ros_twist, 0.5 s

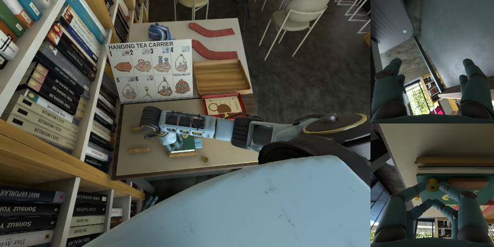R 374 -124 879, -12 -32 -94, 93 -36 0, 20, tips 18 -17 131, 19 19 131, -19 6 127, -19 -6 127. L 184 86 649, 24 -71 -66, 88 -12 46, 112, tips 19 66 131, 19 -66 131, -19 -66 131, -19 66 131. Base. Head -27 60. Camera 112 -30 1530, 44 -23 -87, -46 -89 0

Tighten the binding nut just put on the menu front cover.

right_twist: {linear: {x: -0.013, y: 0.027, z: 0.000}, angular: {x: 0.01, y: 0.00, z: -2.00}}
right_gripper: {position: 0.005}
right_thumb: {thumb_x: 0.000, thumb_y: 0.000, thumb_z: 0.000}
right_index: {index_x: 0.000, index_y: 0.000, index_z: 0.000}
right_middle: {middle_x: 0.000, middle_y: 0.000, middle_z: 0.000}
right_ring: {ring_x: 0.000, ring_y: 0.000, ring_z: 0.000}
left_twist: {linear: {x: 0.000, y: 0.000, z: 0.000}, angular: {x: 0.00, y: 0.00, z: 0.00}}
left_gripper: {position: 0.112}
left_thumb: {thumb_x: 0.000, thumb_y: 0.000, thumb_z: 0.000}
left_index: {index_x: 0.000, index_y: 0.000, index_z: 0.000}
left_middle: {middle_x: 0.000, middle_y: 0.000, middle_z: 0.000}
left_ring: {ring_x: 0.000, ring_y: 0.000, ring_z: 0.000}
cmd_vel: {linear: {x: 0.000, y: 0.000}, angular: {z: 0.000}}
head: {pan: 0.00, tilt: 0.00}
